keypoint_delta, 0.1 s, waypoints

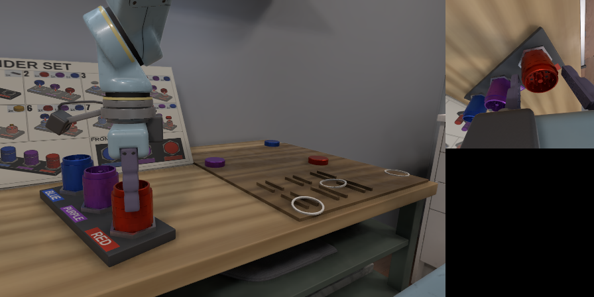R -124 137 389, 1 100 0, 28 0 -96, 63. Base. Camera 206, 1 21 98, 100 -2 0

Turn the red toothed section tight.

R483500489454501466545500532 B500500499
